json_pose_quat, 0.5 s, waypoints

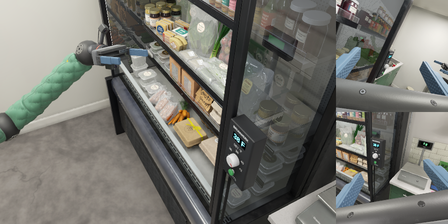R 658 -306 1232, 84 54 -7, 53 -78 33, 110. L 801 381 1219, 54 -81 25, -84 -49 23, 110. Camera 626 -409 1693, 26 71 -66, 93 -36 -2
{"right": {"position": [0.658, -0.306, 1.232], "rotation": [0.078, -0.659, -0.320, -0.676], "gripper": 0.110}, "left": {"position": [0.801, 0.381, 1.219], "rotation": [0.455, 0.573, -0.223, 0.645], "gripper": 0.110}}

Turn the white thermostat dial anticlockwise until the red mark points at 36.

{"right": {"rotation": [0.078, -0.658, -0.319, -0.677]}, "left": {"position": [0.821, 0.191, 1.153], "rotation": [0.555, 0.567, -0.005, 0.608]}}
